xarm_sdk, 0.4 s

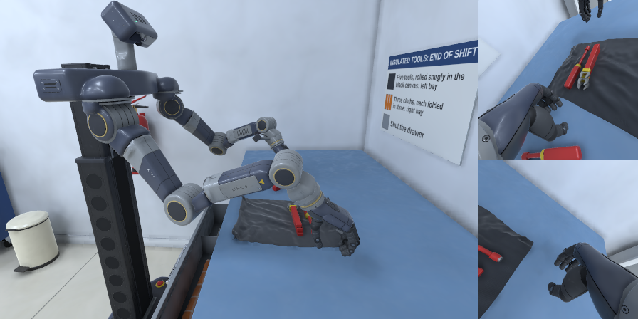R 656 -315 892, -1 7 -100, 100 0 -1, 36, tips 15 21 124, 21 72 125, 4 72 125, -13 72 122, -27 75 109. L 577 100 897, -2 -5 -100, -81 58 -1, 34, tips 15 -22 124, 21 -72 126, 4 -72 126, -13 -72 121, -27 -74 110. Base. Camera 504 -864 1282, -11 95 -30, 99 11 -4
right.set_servo_cartesian([655.8, -314.7, 891.7, -179.7, -4.3, 89.9])
right.set_gripper_position(321)
right.move_thumb(14.9, 21.0, 123.9)
right.move_index(21.2, 72.1, 125.0)
right.move_middle(4.3, 72.3, 124.9)
right.move_ring(-13.0, 72.2, 121.8)
right.move_little(-27.4, 74.6, 109.1)
left.set_servo_cartesian([577.1, 100.3, 896.5, -179.5, -3.1, -125.5])
left.set_gripper_position(305)
left.move_thumb(14.6, -22.3, 124.5)
left.move_index(20.9, -71.6, 125.6)
left.move_middle(3.5, -71.8, 125.5)
left.move_ring(-12.6, -72.3, 121.5)
left.move_little(-27.4, -74.2, 109.5)
base.move(0.0, 0.0, 0.0)

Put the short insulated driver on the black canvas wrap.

right.set_servo_cartesian([682.7, -312.2, 891.7, -179.9, -4.5, 89.9])
right.set_gripper_position(322)
right.move_thumb(15.1, 21.6, 123.9)
right.move_index(21.2, 72.3, 125.1)
right.move_middle(4.3, 72.4, 124.9)
right.move_ring(-12.9, 71.8, 121.8)
right.move_little(-27.4, 74.4, 109.1)
left.set_servo_cartesian([572.0, 162.5, 888.4, -179.9, -3.1, -137.5])
left.set_gripper_position(315)
left.move_thumb(14.7, -22.3, 124.5)
left.move_index(20.9, -71.7, 125.6)
left.move_middle(3.5, -72.1, 125.5)
left.move_ring(-12.6, -72.3, 121.4)
left.move_little(-27.4, -74.5, 109.5)
base.move(0.1, 0.1, 0.0)
